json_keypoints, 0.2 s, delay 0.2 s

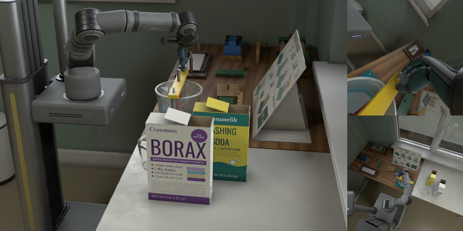R 425 48 178, 0 0 -100, -15 99 0, 30, tips 12 18 104, 17 60 105, 3 60 105. Base. Camera 692 -1731 821, -15 89 -42, 99 16 -1
{"arm": {"points": [424.2, 48.0, 298.4, 428.3, 23.4, 178.4, 420.8, 72.8, 178.4], "thumb": [12.1, 17.8, 104.3], "index": [17.4, 60.5, 105.0], "middle": [3.2, 60.3, 105.2]}, "base": [0.0, 0.0, 0.000]}

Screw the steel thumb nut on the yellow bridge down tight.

{"arm": {"points": [425.1, 46.8, 297.7, 446.3, 34.0, 177.7, 404.3, 59.9, 177.7], "thumb": [12.2, 18.0, 104.3], "index": [17.4, 60.2, 104.9], "middle": [3.2, 59.6, 105.2]}, "base": [0.0, 0.1, 0.000]}
